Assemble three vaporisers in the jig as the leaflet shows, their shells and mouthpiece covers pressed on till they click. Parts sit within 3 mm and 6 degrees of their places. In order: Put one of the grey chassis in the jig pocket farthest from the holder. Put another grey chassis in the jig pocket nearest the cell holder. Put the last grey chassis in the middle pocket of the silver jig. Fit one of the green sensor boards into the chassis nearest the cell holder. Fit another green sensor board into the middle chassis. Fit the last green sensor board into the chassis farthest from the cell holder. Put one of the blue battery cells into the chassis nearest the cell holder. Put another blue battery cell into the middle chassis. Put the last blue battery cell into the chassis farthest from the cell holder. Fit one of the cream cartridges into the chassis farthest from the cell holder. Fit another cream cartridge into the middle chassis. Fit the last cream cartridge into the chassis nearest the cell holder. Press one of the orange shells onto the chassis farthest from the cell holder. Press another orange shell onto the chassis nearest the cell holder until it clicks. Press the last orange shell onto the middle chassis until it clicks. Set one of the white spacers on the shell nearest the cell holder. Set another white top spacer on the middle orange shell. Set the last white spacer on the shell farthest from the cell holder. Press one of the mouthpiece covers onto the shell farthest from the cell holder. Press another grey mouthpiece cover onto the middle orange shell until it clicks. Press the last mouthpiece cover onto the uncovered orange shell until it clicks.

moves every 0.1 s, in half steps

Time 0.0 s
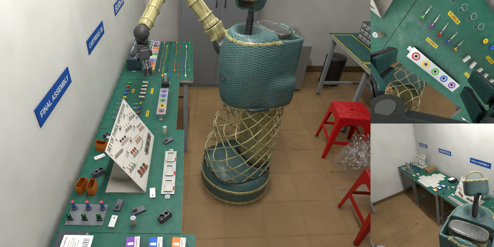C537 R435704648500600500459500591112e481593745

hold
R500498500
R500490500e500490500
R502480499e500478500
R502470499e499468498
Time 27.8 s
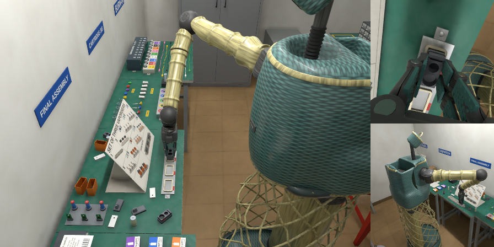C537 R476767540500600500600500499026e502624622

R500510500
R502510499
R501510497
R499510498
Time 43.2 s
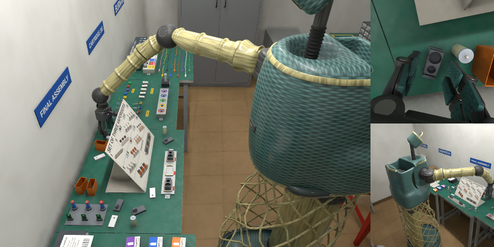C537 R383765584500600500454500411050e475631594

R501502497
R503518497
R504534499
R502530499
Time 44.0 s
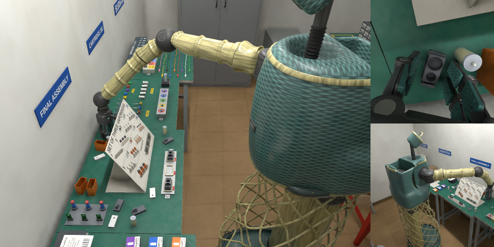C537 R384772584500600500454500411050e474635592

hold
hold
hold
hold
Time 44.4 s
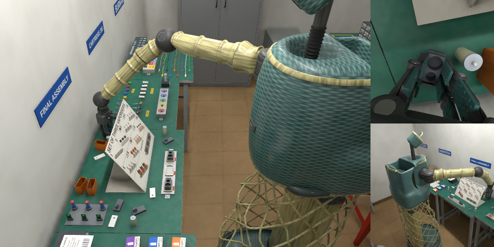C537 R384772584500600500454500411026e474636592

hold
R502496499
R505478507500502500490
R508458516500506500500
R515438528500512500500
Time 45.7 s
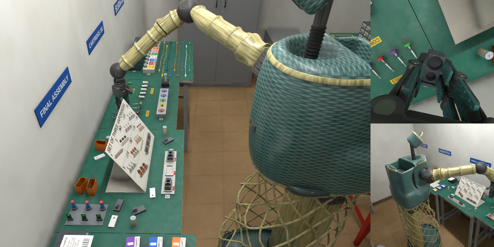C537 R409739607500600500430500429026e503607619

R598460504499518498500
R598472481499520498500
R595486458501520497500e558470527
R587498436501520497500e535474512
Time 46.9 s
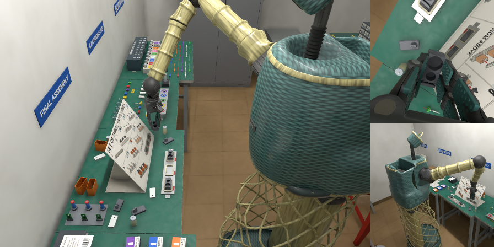C537 R455742566500600500406500466026e508590617

R545530405499520498500e438506451
R542532404498520501500e441516452
R540532405498518501500e441526454
R539534407500520500500e443536458
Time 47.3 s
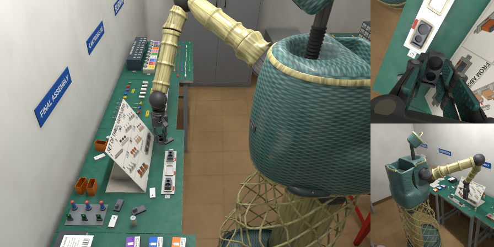C537 R464749545500600500402500480026e494593606

R537534408500520500500e443544458
R536534411498518501500e449548462
R531532419498516501500e455548466
R527530431498514501500e462550468
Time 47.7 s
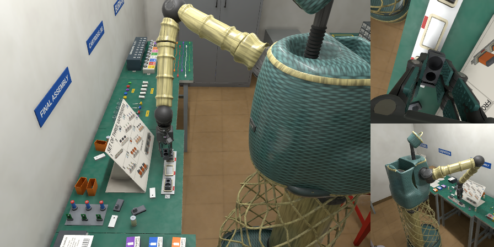C537 R472757526500600501400500493026e482603597

R522528440498512501500e468546472
R516528453498510501500
R512526465
R506524483500502500500
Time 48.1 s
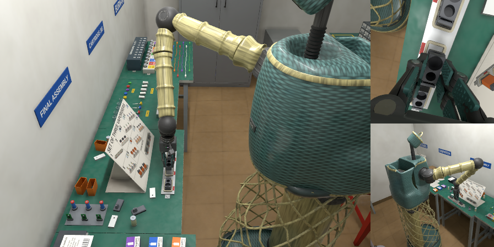C537 R476763516500600500400500500026e476612591

R502520495
R500510500
hold
R502500499
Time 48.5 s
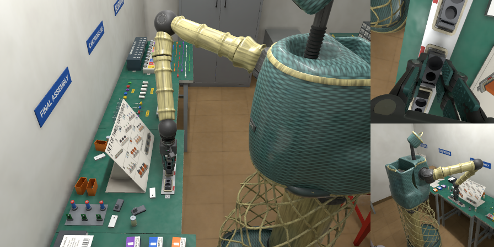C537 R476766515500600500400500501026e474614589

hold
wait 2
R500500500
hold
R499500498
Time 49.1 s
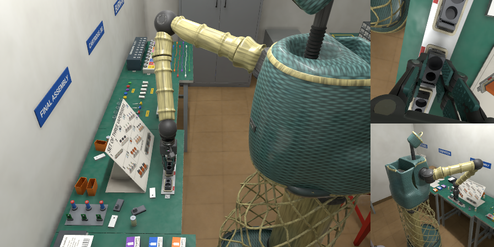C537 R476766515500600500400500501026e474614589

hold
hold
hold
R500500500
R500504500
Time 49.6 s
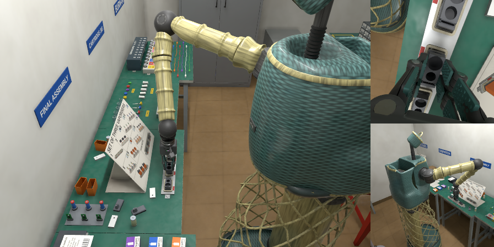C537 R476766515500600500400500501026e474614589

R500506500
R500508500
R499510498
R499510498
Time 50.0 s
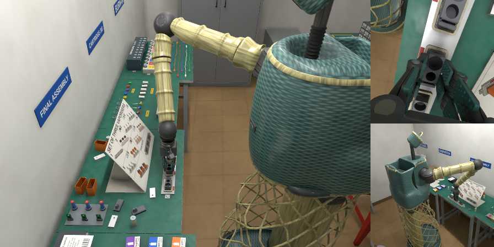C537 R476768515500600500400500501026e474616589

R500510500
R502510499
R502508499
hold
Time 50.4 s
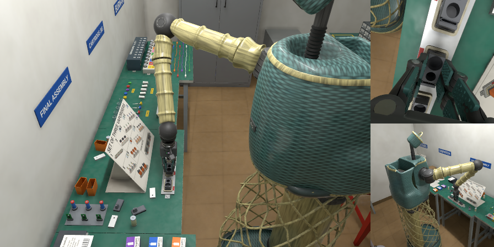C537 R476770515499600500400499501026e473617589

hold
R502502499
R502500499499500498512
hold
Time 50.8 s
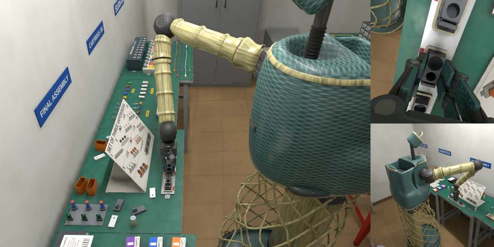C537 R476770515500600499400500501037e474617589

hold
hold
R499496498
R495478493e503482503
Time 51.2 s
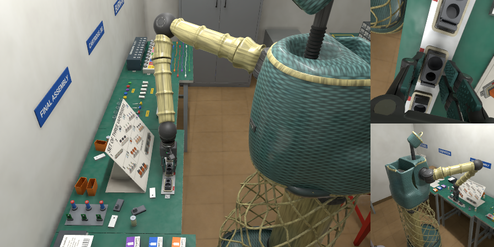C537 R476769515500600499400500501038e473617589

R490460485e502468495
R473452463e492462473
R457454439e479462452
R446462422e470468434
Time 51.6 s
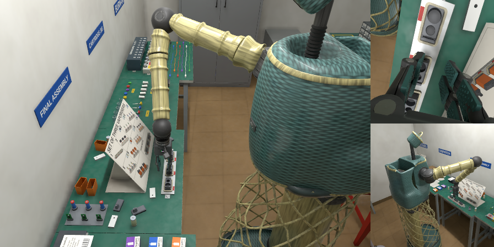C537 R468759505500600499400500501038e472609583

R441466414e468478424
R443470409e469484426
R448470406e471488425
R451474403e473494425
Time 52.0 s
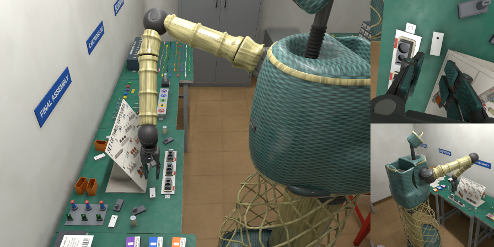C537 R456752486500600500400500501038e465605567

R451478403e475500426
R443486409e477508430
R432492415e478516433
R422500421e479530442
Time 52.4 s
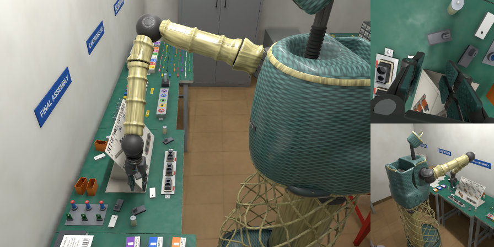C537 R443750466501600500400501501038e459607551

R416506428e481536445
R412510434e483538445
R411512436e484542444
R412514440e486542443
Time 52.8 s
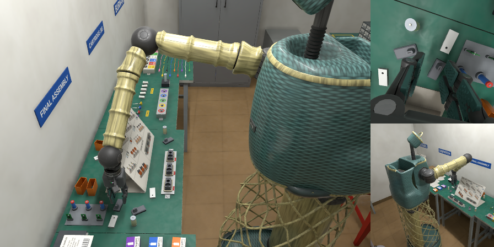C537 R423752451501600500400501501038e455616538

R417514447e488546447
R426516454e491546454
R435518461e493542455
R447518469e495536461
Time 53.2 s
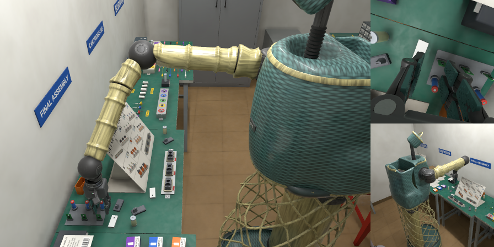C537 R409755442501600500400501501038e453626527

R458520476e497536469
R475522486
R490522495
R498516501
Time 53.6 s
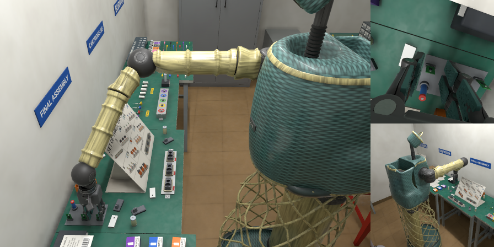C537 R403760439501600500400501501038e453632522

hold
hold
hold
R501514502
R499528503
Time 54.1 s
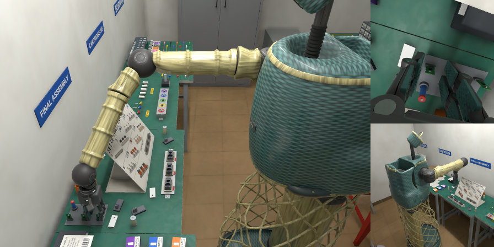C537 R403762439500600500400500501038e453633522

R500534500
R500530500
R503522501
R500510500
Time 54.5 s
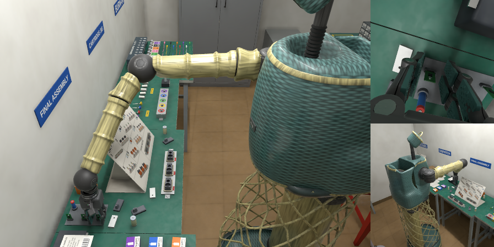C537 R403768439500600500400500501038e453637520

hold
R500500500
R502500499500500500474
hold
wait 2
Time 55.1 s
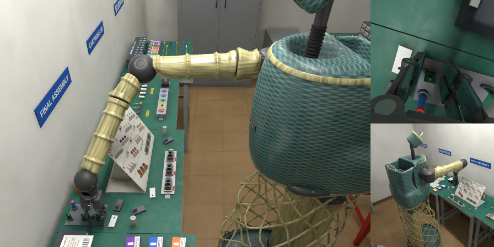C537 R403769439500600500400500501038e453638520

hold
hold
hold
hold
R500498500
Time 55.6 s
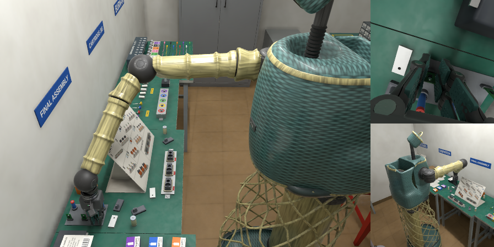C537 R403769439500600500400500501019e453638520

R500488500
R501476502500500500490e499486509
R509464505
R520458512
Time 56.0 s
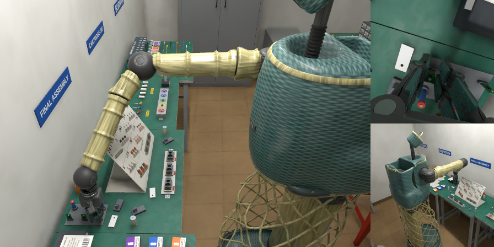C537 R404764439500600500400500501019e453634522

R537454524e501454536
R559456535e505446552
R577462547e508442559
R586466555e511438556
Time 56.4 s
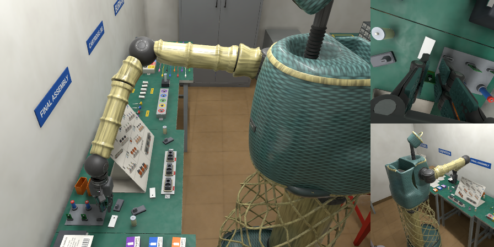C537 R415755447499600499400499501019e454622532

R589474558e513448555
R589480558e515452554
R589486562e516458552
R589488564e517464555
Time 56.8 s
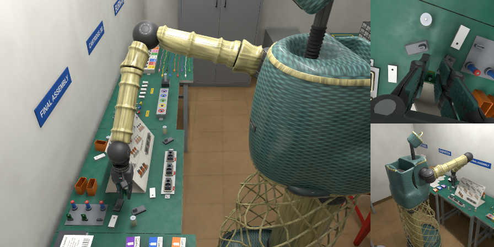C537 R435750459499600499400499501019e457610544

R587494569e519470553
R583500570e519474553
R583504570e518482551
R583504569e519486553
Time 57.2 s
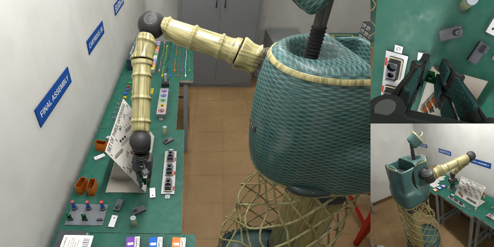C537 R453749474500600499400500501019e462604556

R579508564e517494549
R574510557e515500544
R563514551e513506538
R553520542e509514533
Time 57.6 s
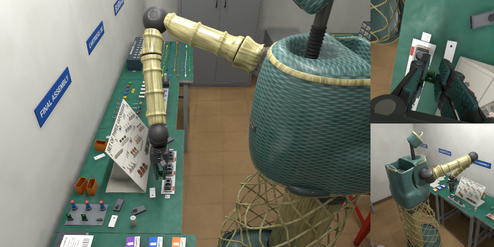C537 R469752487500600499400500501019e465604566

R540528530e502524523
R524532518
R513530510
R503522503
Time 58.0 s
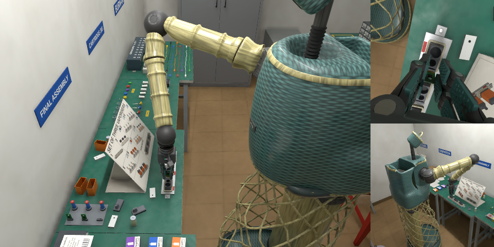C537 R475757492500600499400500501019e465609569

R501512497
R501504497
hold
hold
R500500500
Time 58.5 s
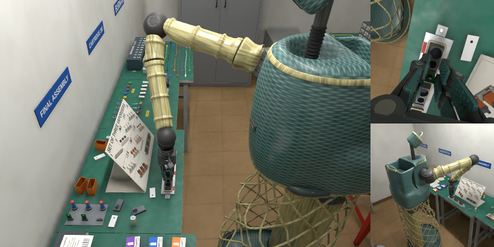C537 R476760492500600499400500501019e464610569

R498502501
R498506501
R500508500
R500508500
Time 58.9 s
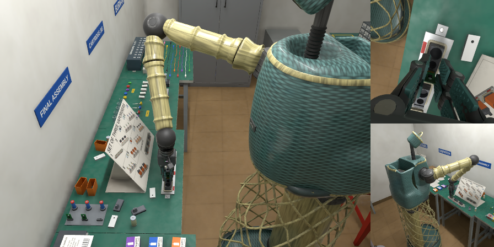C537 R475761492500600499400500501019e464611568

R500508500
R500508500
R499510498
R499510498
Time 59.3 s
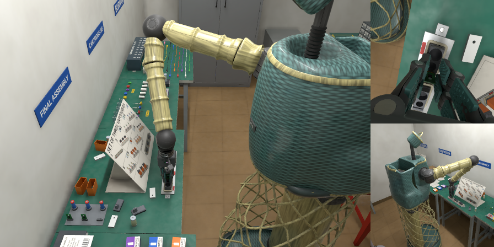C537 R475763492500600499400500501019e464613568

R500508500
R502508499
R502510499
R500508500
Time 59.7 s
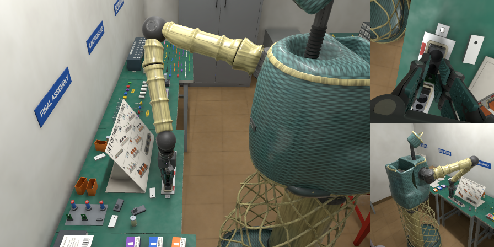C537 R475765492500600500400500501019e463614567

hold
hold
R500504500
R500502500500500500513
R500500500
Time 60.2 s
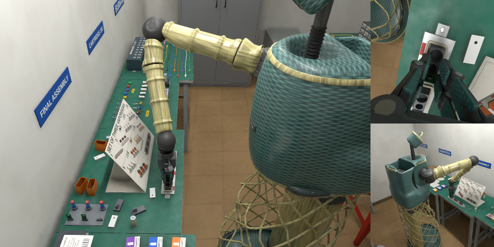C537 R475765492500600500400500501023e463614567

hold
hold
R500496500
R499478498e506486510
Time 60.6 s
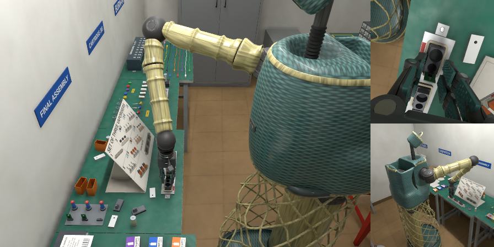C537 R475764492500600500400500501032e463614567

R493458492
R471452475
R444456455500500500506
R427466440e490474452
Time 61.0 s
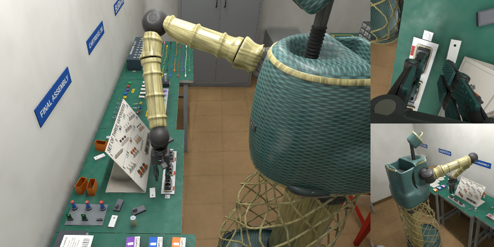C537 R467754485500600500400500501036e464606564

R418474433e487488451
R415480432e485500450
R416482432e485506450
R415486430e484510448
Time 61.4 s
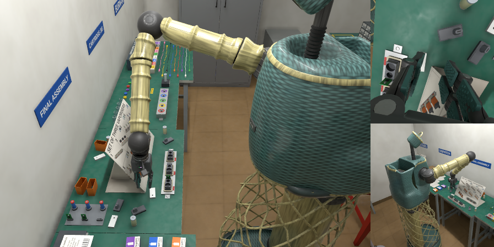C537 R448750471501600500400501501038e461605553

R413488431e485514450
R412486434e485524456
R411488438e486528458
R407494444e486530454
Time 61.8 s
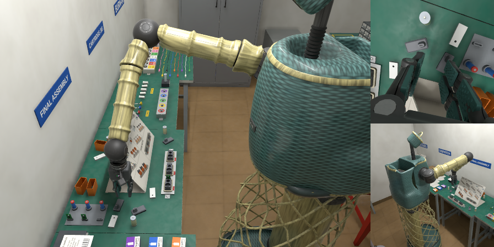C537 R428747457501600500400501501038e457610543

R404498447e487536456
R401504455e487544456
R399512462e488548453
R403516465e489552451
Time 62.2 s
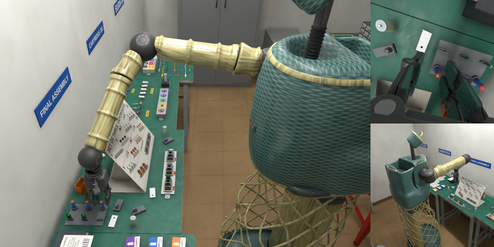C537 R407749447501600500400501501038e454619533

R409518465e490556448
R421524469e494556451
R433528472e498552456
R451532480
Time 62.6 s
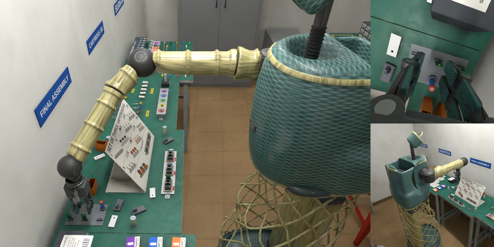C537 R390754440501600500400501501038e453632522

R467534487
R483534494
R495528498
R500514500
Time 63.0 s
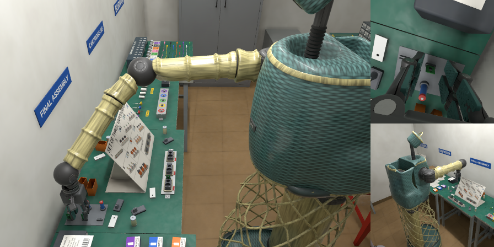C537 R387760439501600500400501501038e453639516

hold
hold
hold
R500514500
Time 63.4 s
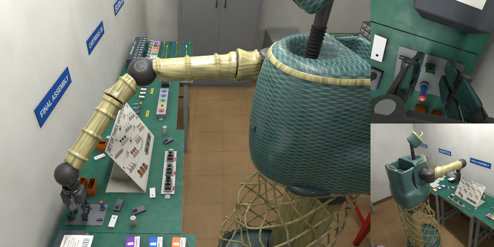C537 R387761439500600500400500501038e453639516

R500528500
R500536500
R500534500
R500522500e502522499
